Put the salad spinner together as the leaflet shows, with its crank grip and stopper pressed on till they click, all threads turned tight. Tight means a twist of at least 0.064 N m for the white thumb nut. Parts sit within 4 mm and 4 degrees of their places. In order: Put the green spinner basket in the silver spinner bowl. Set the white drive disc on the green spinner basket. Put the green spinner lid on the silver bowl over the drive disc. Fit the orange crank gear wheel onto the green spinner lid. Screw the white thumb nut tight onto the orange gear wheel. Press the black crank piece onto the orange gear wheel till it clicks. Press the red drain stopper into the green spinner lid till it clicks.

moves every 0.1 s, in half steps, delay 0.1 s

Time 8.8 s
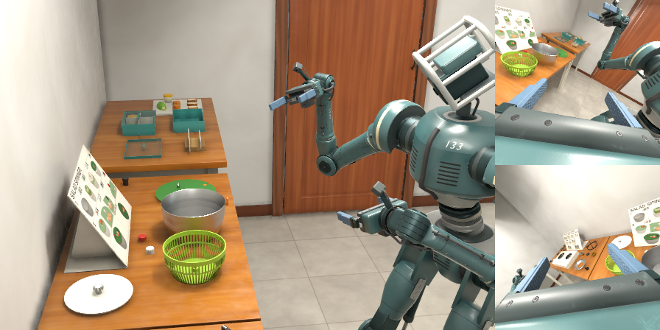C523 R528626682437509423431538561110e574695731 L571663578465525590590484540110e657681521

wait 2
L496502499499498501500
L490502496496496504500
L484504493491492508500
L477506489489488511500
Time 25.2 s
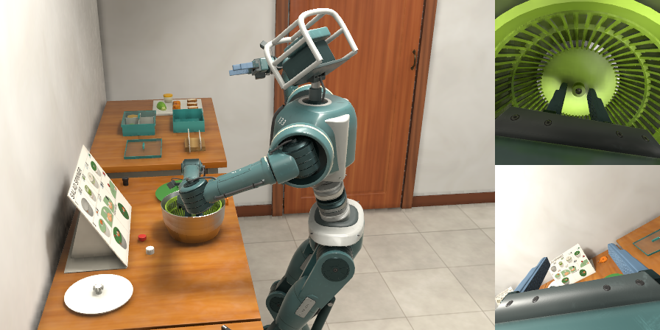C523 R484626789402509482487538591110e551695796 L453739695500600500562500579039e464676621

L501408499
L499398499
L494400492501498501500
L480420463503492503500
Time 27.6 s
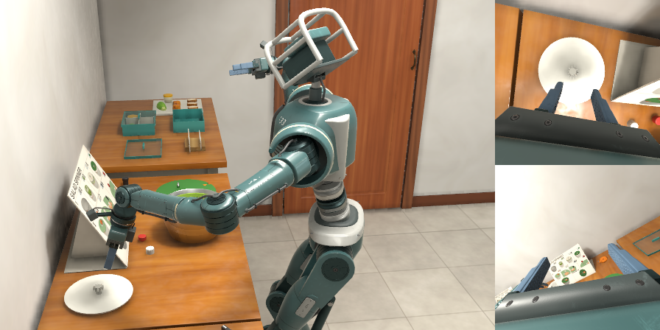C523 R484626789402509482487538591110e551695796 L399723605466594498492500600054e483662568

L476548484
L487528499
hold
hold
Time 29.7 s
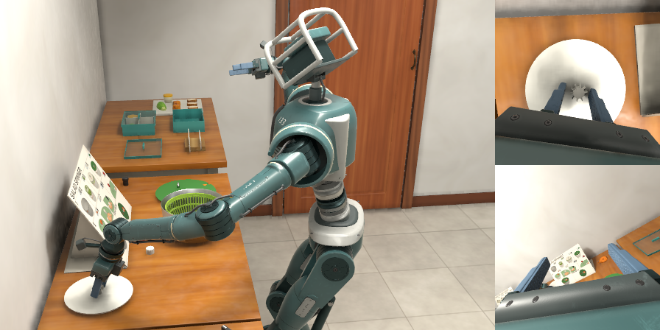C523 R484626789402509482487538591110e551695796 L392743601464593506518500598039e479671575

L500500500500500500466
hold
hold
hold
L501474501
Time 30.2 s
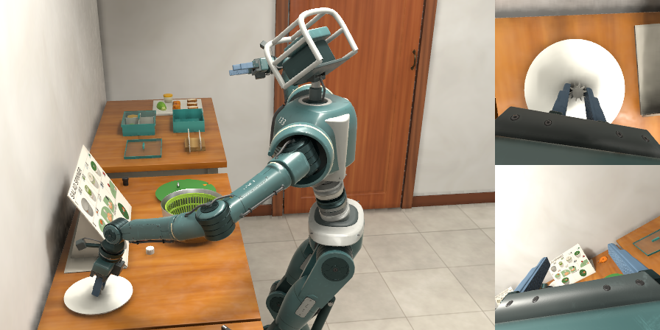C523 R484626789402509482487538591110e551695796 L392743601464593506518500598027e479671575

L506446503500502500500
L516418507500504500500
L531406511501506499500
L548402517501508499500
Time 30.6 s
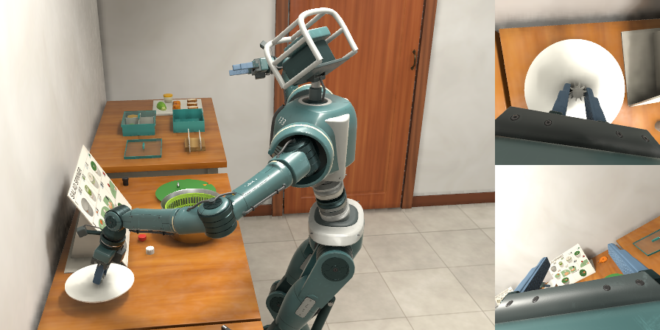C523 R484626789402509482487538591110e551695796 L393733602464593507519500598027e481667571

L564410524501508499500
L578426530500508500500
L586436536500510500500
L589448547501510499500
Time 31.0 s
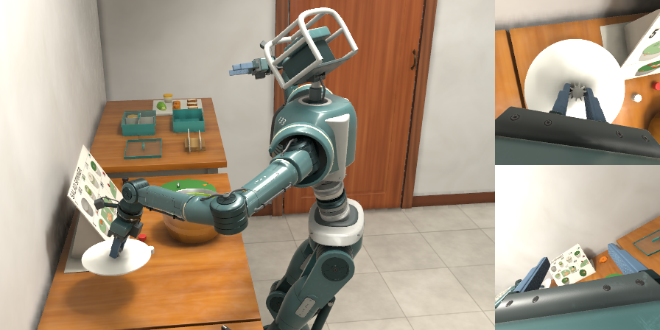C523 R484626789402509482487538591110e551695796 L408712608465593509526501597027e489659562

L586458561501510499500
L579468577501508499500
L568474588501508499500
L559480596501510499500e467498524
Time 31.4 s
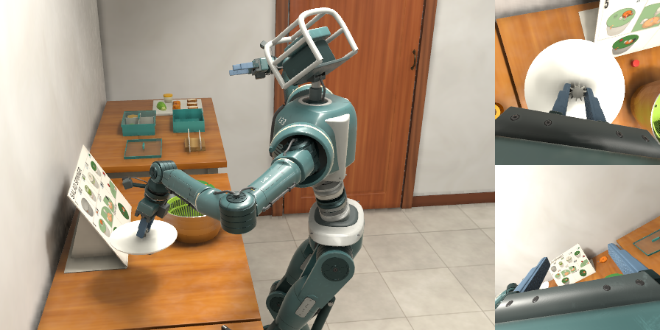C523 R484626789402509482487538591110e551695796 L426704621465593512532500595027e494656558

L552486603500510500500e455504534
L546492606500510500500e443508548
L542496608500510500500e438512559
L537496610500510500500e435512568
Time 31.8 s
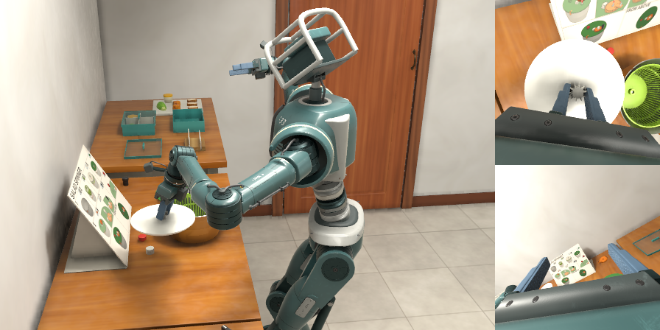C523 R484626789402509482487538591110e551695796 L436701643466593514539500592027e485657565

L534498610500508500500
L532498609500508500500
L532500609501510499500
L532504609501510499500
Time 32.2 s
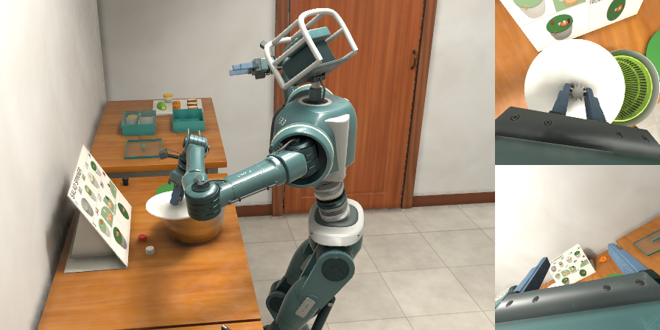C523 R484626789402509482487538591110e551695796 L444701666467593516544500590027e472660581

L531510608500508500500
L531520605501508501500
L528534593501508501500
L520544562e491518559
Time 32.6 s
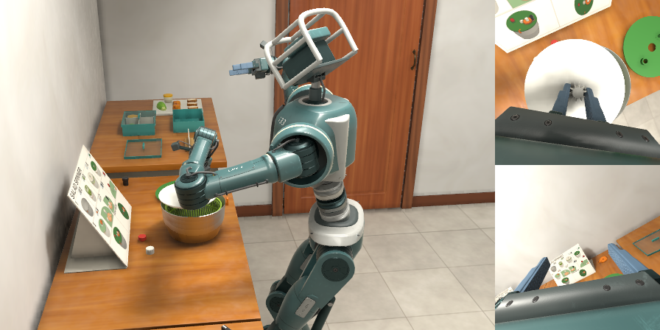C523 R484626789402509482487538591110e551695796 L450703686469593518549500587027e463663602

L511546534
L504528513
hold
L500500500
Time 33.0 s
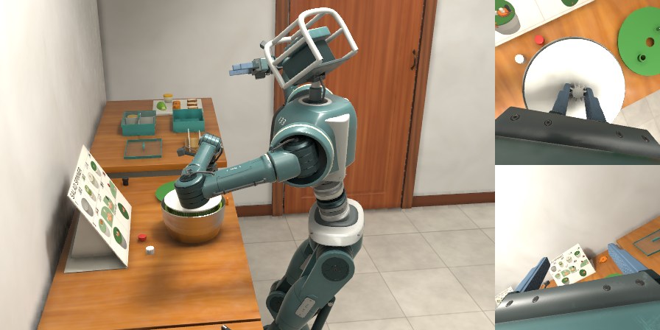C523 R484626789402509482487538591110e551695796 L453712695469593519551499586027e462667611

hold
L499502499
L499514499
L500526500
L501530499
L501524499
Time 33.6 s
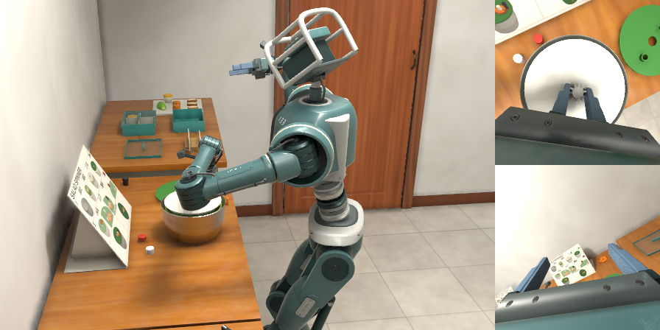C523 R484626789402509482487538591110e551695796 L453715695469593519551499586027e462668610

L500514500
hold
L500502500
hold
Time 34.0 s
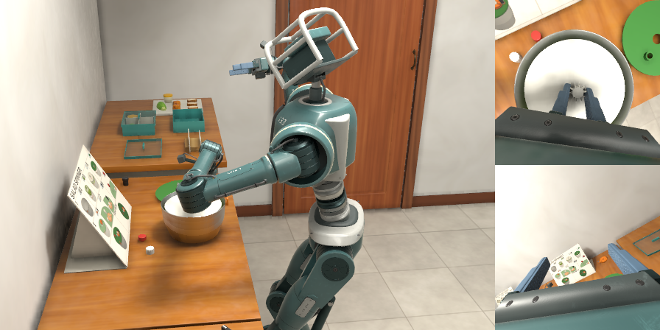C523 R484626789402509482487538591110e551695796 L453718695469593519551500586027e463670610

L500502500500502500517
hold
L500502500500500500500
L500500500
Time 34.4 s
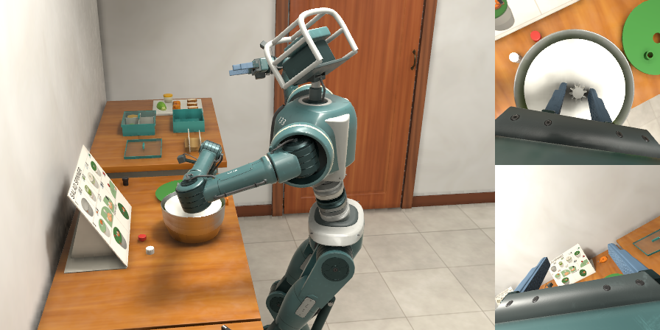C523 R484626789402509482487538591110e551695796 L453718695469593519551500586044e463670610

hold
hold
R493522493500498497500 L500478500
R484546487501496493493 L496454496500498500500
R476572479506488483500 L483438477500494500500
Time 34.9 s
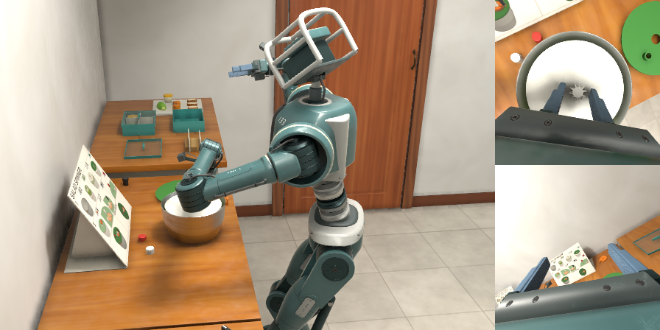C523 R483629788402511481486538591110e551696795 L453715695469593519551500586044e463669610

R472590472510482473489 L469438455500488500500
R469600469511480469500 L455448435499484499500
R469604469514478469493 L446462424499482499500
R469606469516478468500 L442474416500482500500
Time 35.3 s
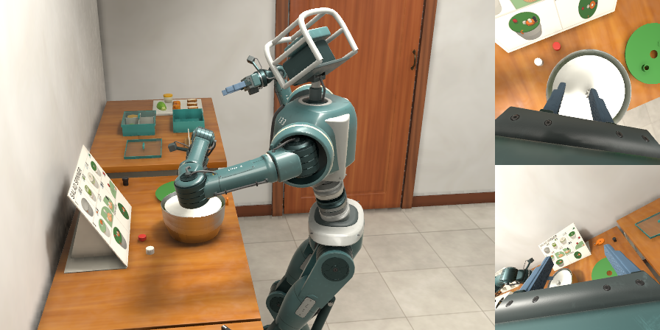C523 R478645783408527472483535592096e554701792 L447704687468593517545500590044e463663604

R470604470517478469494 L442482414500482500500
R472602472518480470500 L442486414500482500500
R472602472520478472493 L441488415499480499500
R472602472523478472500e496486513 L441488415499480499500
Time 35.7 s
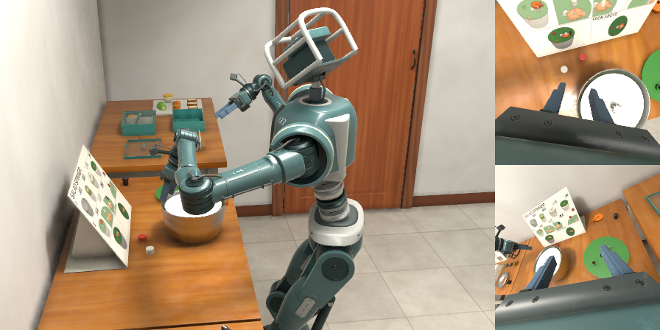C523 R470670776424553463474528592079e558700792 L433699666466593511531500595044e467660590

R470600473523480472494 L442488416500482500500
R472598474523480475500 L442488416500482500500
R473600476524478476494 L444488415500482500500
R473602476525478477500e465490507 L444488415500482500500e520484469
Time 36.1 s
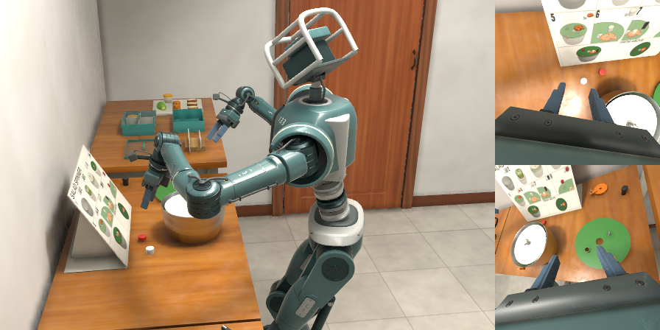C523 R465689771441571462466520592070e556697795 L422697651465594507519500598044e472658580

R472600474525480477493e455498500 L445488419499484501500
R470600476527480479500e449504491 L456490436499488501500
R472598480528478480495e448508484 L470494456
R473598479528480483500 L484496476
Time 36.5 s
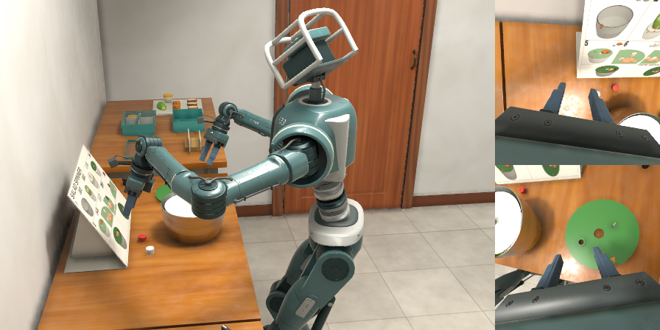C523 R459711766459586469454510588057e548696795 L411695635465594503508500600044e475655575

R475592480525484486500 L494498492
R479572484516490493500 L500500500500500500500
R486552489
R493528493
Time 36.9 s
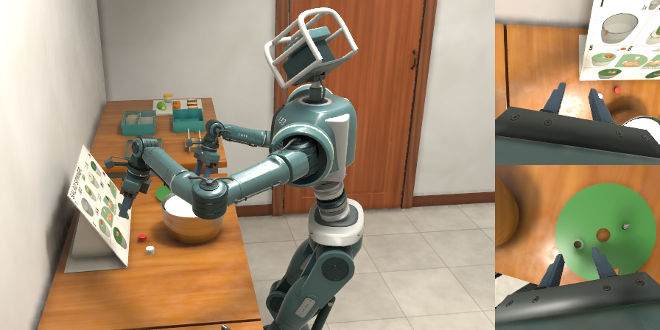C523 R453730762472594481444500583052e539699791 L409694631465594503507500600044e476655574

R497510497500500500500
hold
hold
R496520499
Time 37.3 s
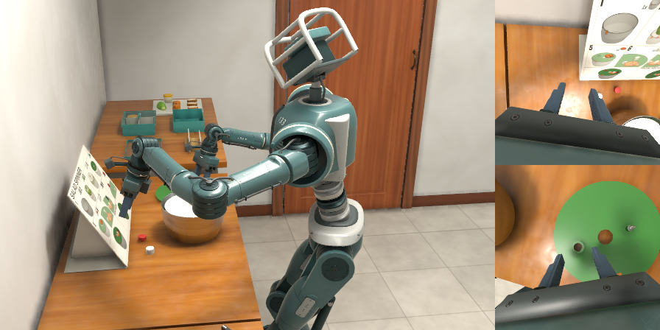C523 R452733761472594481444500583052e538700790 L409694631465594503507500600044e476655574

R490540496
R489548491
R490540493
R494526494
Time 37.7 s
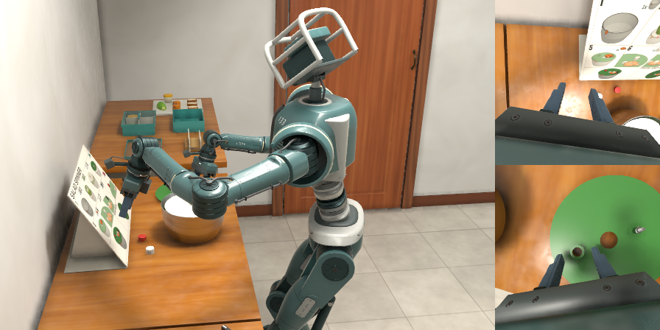C523 R450741760472594481444500583052e538702788 L409694632465594503507500600044e476655574

hold
hold
R500500500500500500460
R501500501501500499460
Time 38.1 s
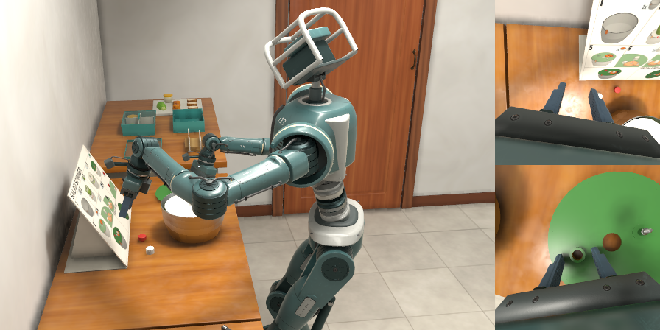C523 R450743760472594481444500583052e538702787 L409694632465594503507500600044e476655574

R500500500500500500460
R500498500500500500460
R500500500
hold
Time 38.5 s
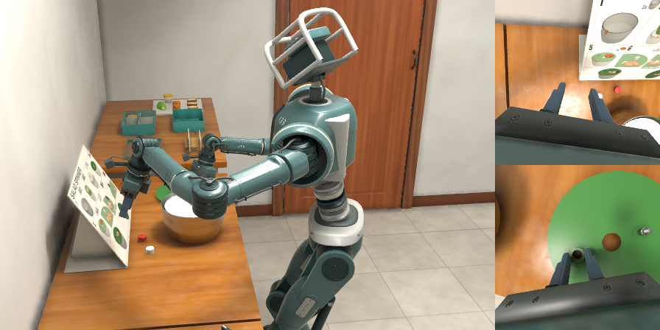C523 R450743760472594481444500583027e538702787 L409694632465594503507500600044e476655574

hold
hold
R500478500500502500500
R499452499500504500500e492494503
R497424492501508501500e483492503
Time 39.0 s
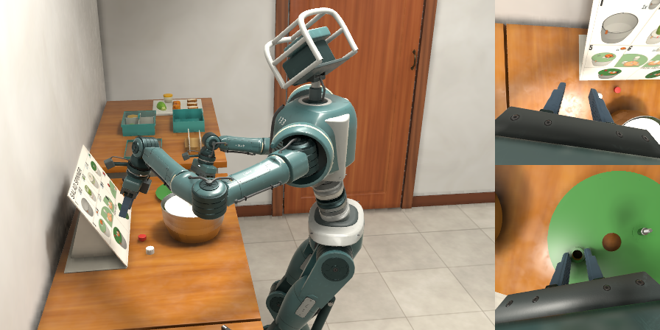C523 R450740760472594481445500583027e537702787 L409694632465594503507500600044e476655574

R500408480500514500500e476490501
R503404466500518500500
R503410452500518500500
R502420436501518501500e451478496
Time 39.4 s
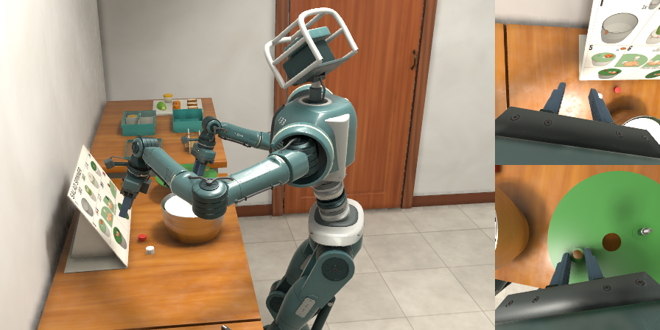C523 R450722755471594484454501589027e532700787 L409694632465594503507500600044e476655574

R502430425501518501500e445462504
R506442418500518500500e441456506
R507450411499520501500e436454496 L500500500
R507460408499520501500e431454484
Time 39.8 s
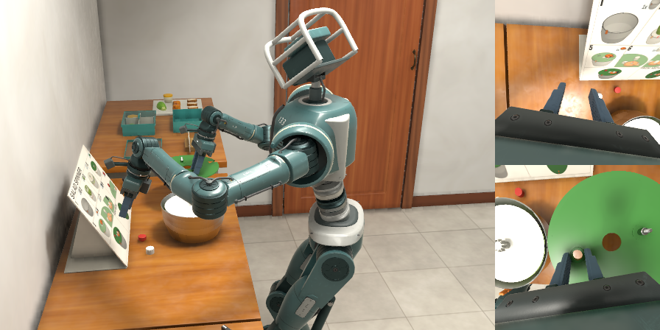C523 R451708738469594489467500594027e520693787 L409694632465594502507500600044e476655574

R506466404500518500500e427452474
R507474400500518500500e425450465
R507480400500520500500e427448457
R507490400500520500500e429448449
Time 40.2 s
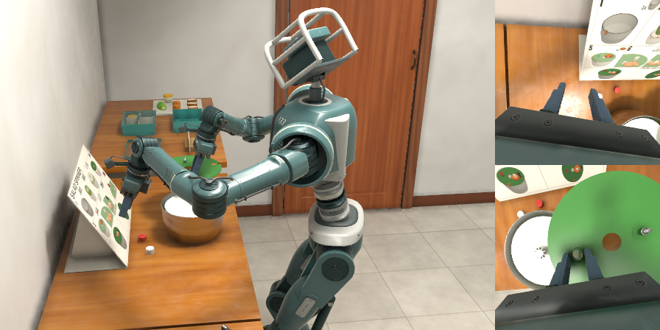C523 R452701718467594494481500598027e505683782 L409694632465594503507500600044e476655574

R507496400500520500500e431444439
R509502398500518500500e436442433
R507508400500518500500e444446426
R507514405500518500500e456472416
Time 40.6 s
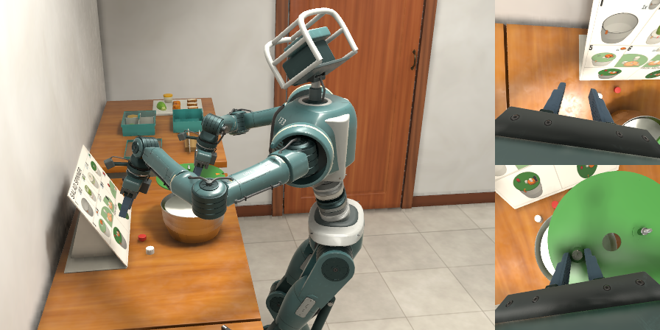C523 R453701696467594498495500600027e490672769 L409694632465594502507500600044e476655574

R506522412499516501500e468484417
R504530436500510503500e480488443
R503532466e492496472
R501522487500500500500e499504490
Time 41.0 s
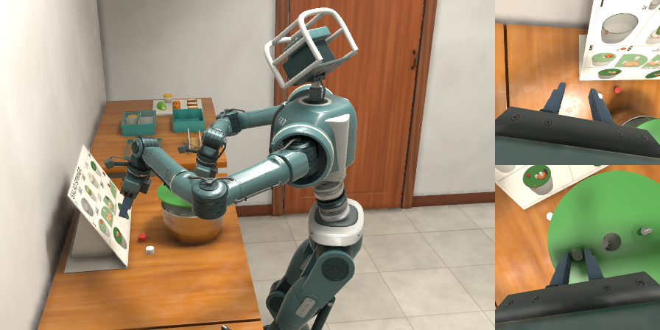C523 R454707680466594501505500600027e483667753 L409694631465594503507500600044e476655574

Re500502497
hold
hold
R501514499501502501500
R501530499
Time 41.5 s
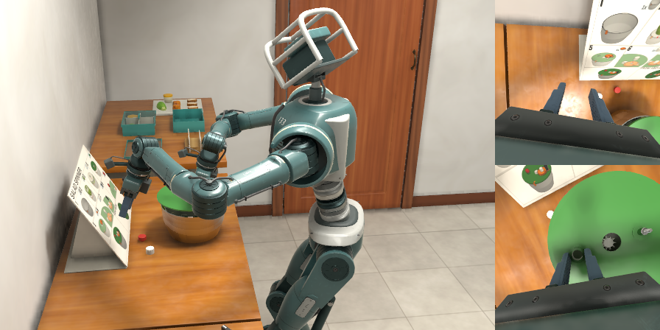C523 R454709679467594501505501600027e483667752 L409694632465594503507500600044e476655574

R503534497501502499500
R500528500
R500516500
hold
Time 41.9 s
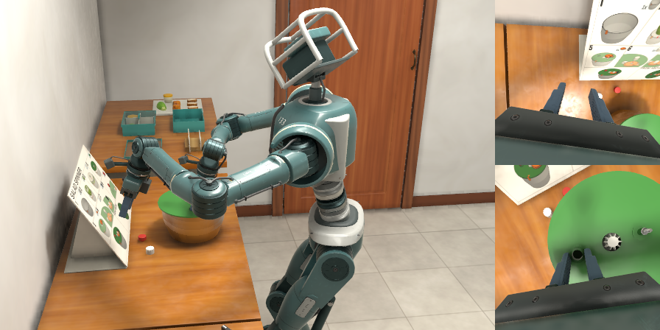C523 R454715679467594502506500600027e483670751 L409694632465594503507500600044e476655574

hold
R500502500500500500517
R500500500
hold
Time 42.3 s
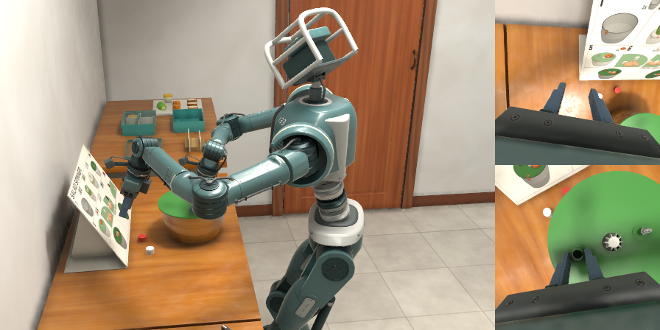C523 R454716679467594502506500600032e483670752 L409694632465594503507500600044e476655574

hold
hold
R499478504
R497456511500504500507
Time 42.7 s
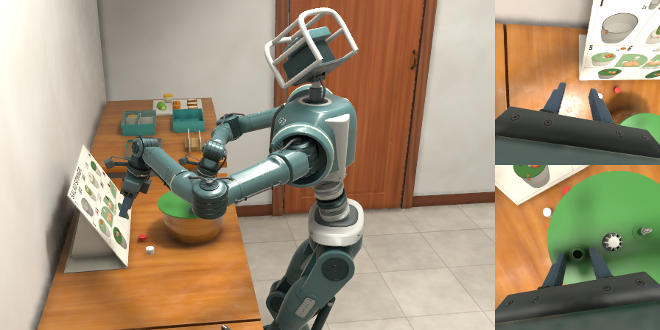C523 R454715679467594502506500600044e483670752 L409694632465594503507500600044e476655574

R484448535500510500500
R473450564500516500513
R464462583500518500500
R462476592500520500507
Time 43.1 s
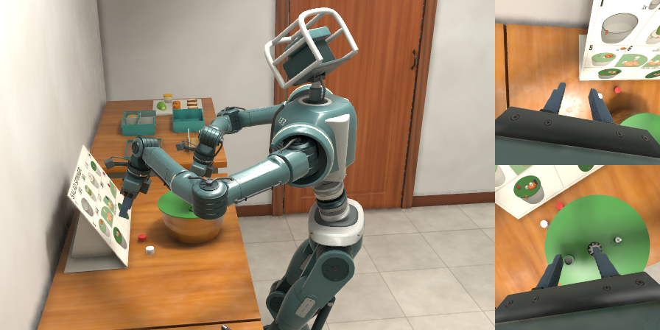C523 R451705688467594504515501599057e483666757 L409694632465594503507500600044e476655574

R459488595500520500500
R460494596501520501506
R462500595501520501500
R463506588500518500500
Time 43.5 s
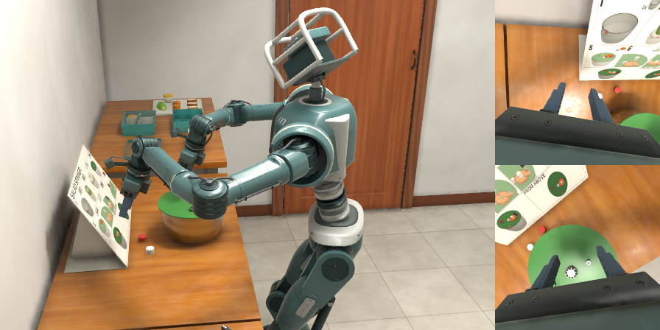C523 R442702708467594509529501596070e488663770 L409694632465594503507500600044e476655574

R472514568500512500500
R482520544500506500500
R490516521
hold
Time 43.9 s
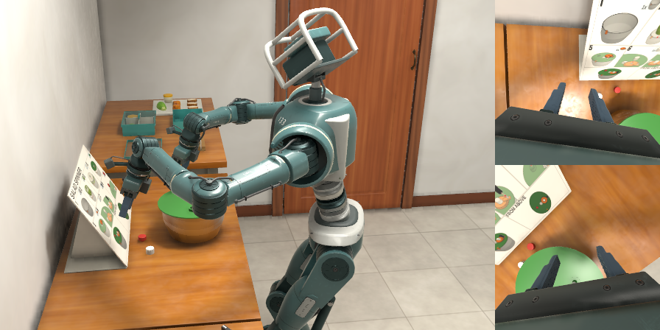C523 R437705721468594512536501593070e493664778 L409694632465594503507500600044e476655574

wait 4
R501500499
hold
hold
hold
B500499501
B501496504
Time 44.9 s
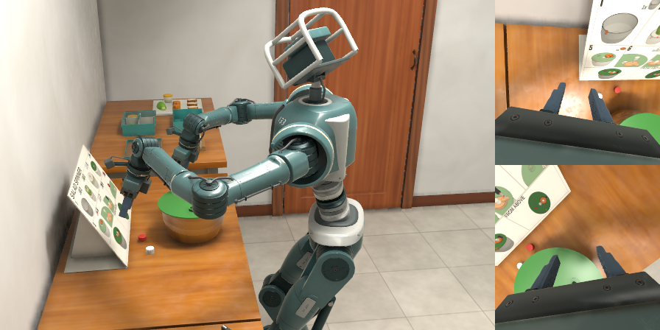C523 R437706721468594512536501593070e493664778 L409694632465594503507500600044e476655574

B503492508
R500500500 B505487512
B507482516
B509478520
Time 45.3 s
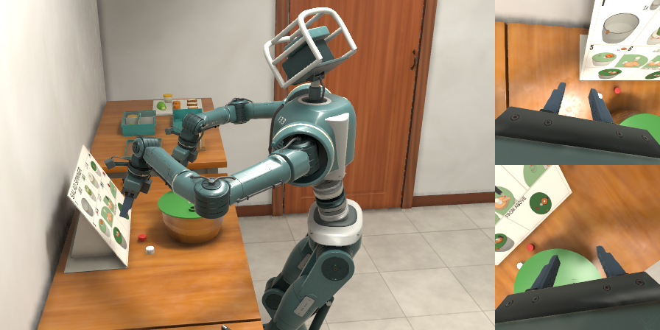C523 R436705722468594511535501594070e491664780 L409694631465594502506500600044e478655575

B511475524
B512472527
B513469529
B514466531
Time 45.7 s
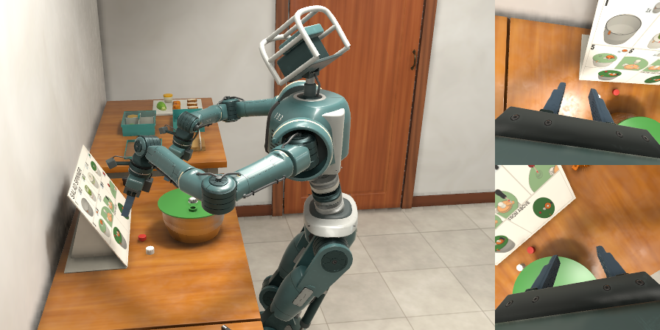C523 R430705724467594509528501596070e481664786 L410694632465594500498500600044e482655581

B515464533
B516463535
B516462536
B516462536
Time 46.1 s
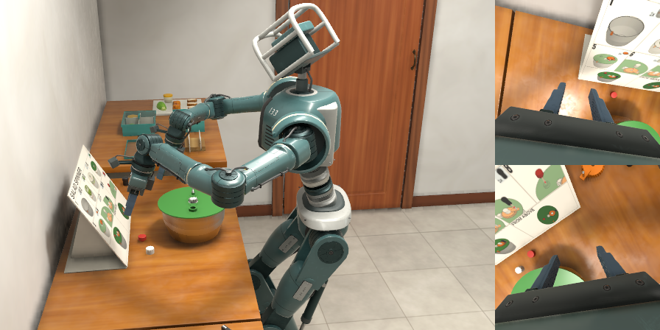C523 R422705728467594506518501598070e467664794 L411694634465594496489500599044e488655590

B516462535
B516463535
B515464534
B514466532
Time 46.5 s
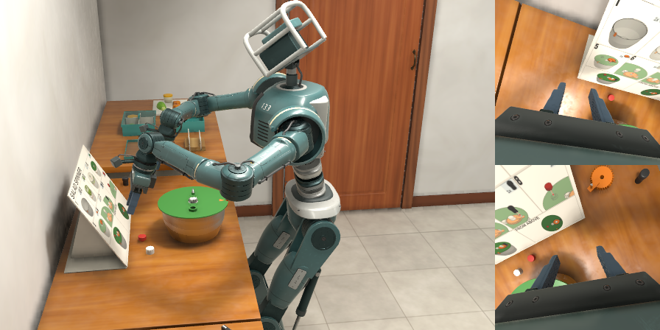C523 R413705730466594502508501600070e451664800 L412694636465594492478500598044e493655600

B513468530
B512471527
B511474524
B509478521
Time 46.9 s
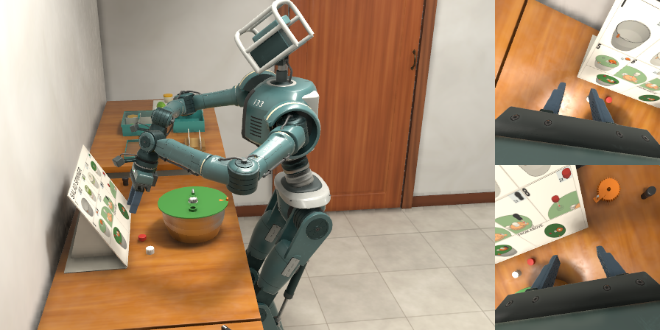C523 R406705731466594499499501600070e437664805 L413694637466594489470500595044e497655609

B507481518
B506486514
B504490509
B502495504
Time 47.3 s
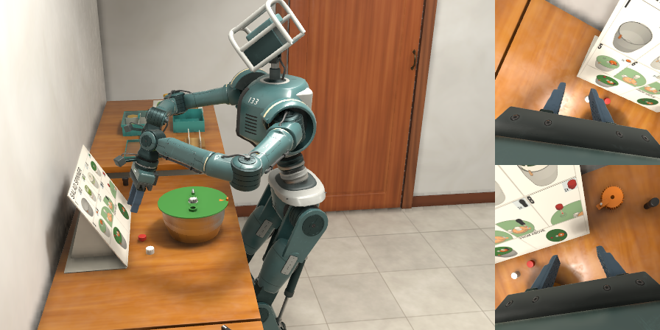C523 R401705731466594497494501600070e428664807 L413694638467594488465500594044e498655614

hold
hold
hold
hold
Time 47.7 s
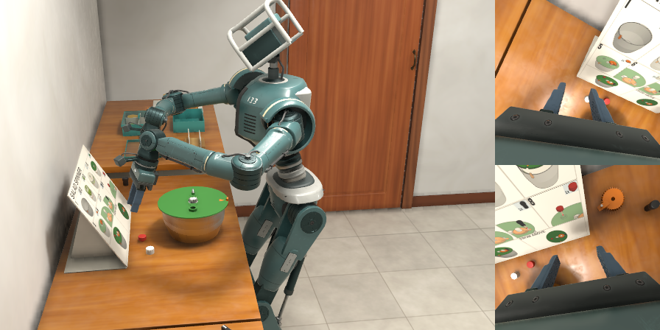C523 R400705732466594497493501600070e427664807 L413694639467594487464500593044e499655615

hold
R494498523500502500504
R487496547500506500509
R479496572500510500500
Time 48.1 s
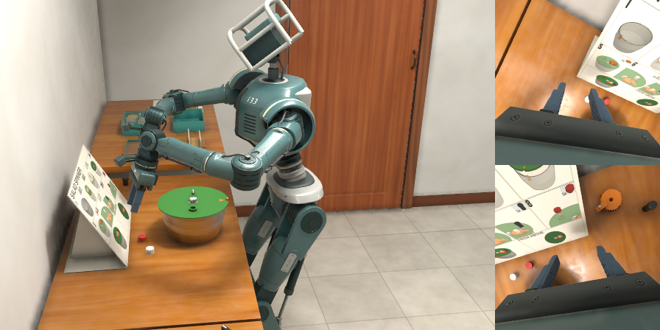C523 R400705733466594497493501600070e427664808 L413694638467594487464500593044e499655615

R469498588500514500505
R457506593500516500500
R449518588500516500505
R438534571501516501500
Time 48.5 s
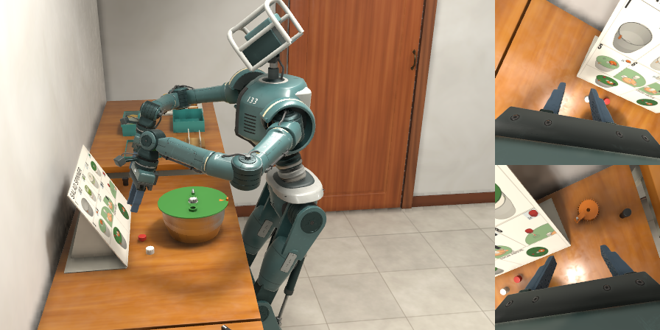C523 R392706753466594501504501600088e431663822 L413694639467594487464500593044e499655615

R428548552501516501506
R425560532500516500500
R428570518500516500504
R435576508501516501500
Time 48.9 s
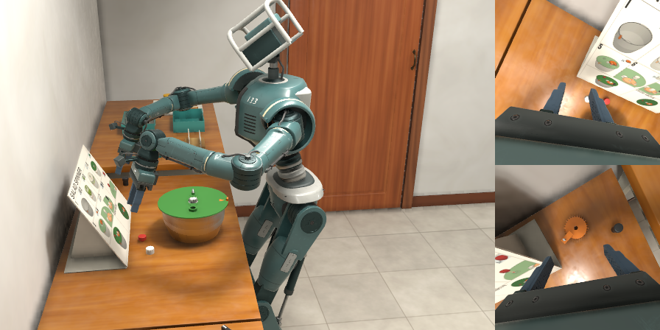C523 R377717763467594505516501599099e433666826 L413694639467594487464500593044e499655615

R443578506501514501500
R460566503501508501500
R475552503
R489528500499502501500
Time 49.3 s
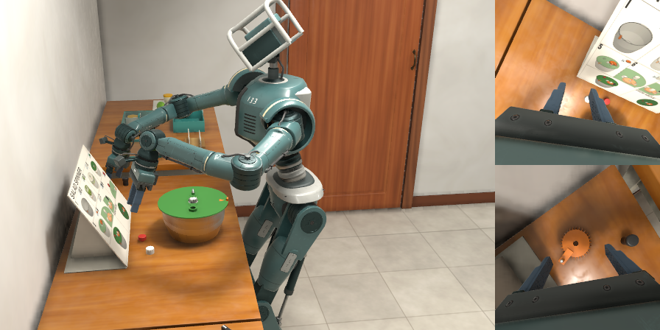C523 R367731765467594509524499597099e432671819 L413694638467594487464500593044e499655615

hold
hold
hold
R492524500
R486548500501502501500
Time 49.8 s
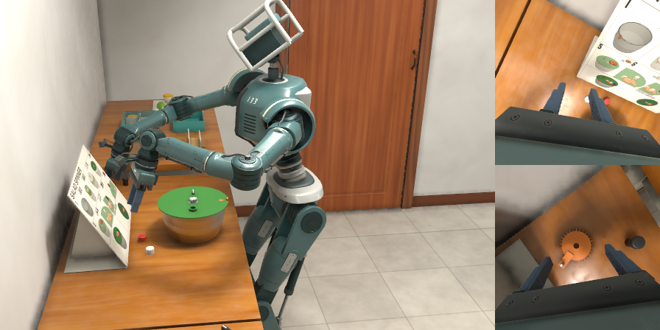C523 R366734765467594508525500597099e432673818 L413694639467594487464500593044e499655615

R483560500500504500500
R484552501
R490530501
R497510500501500501500
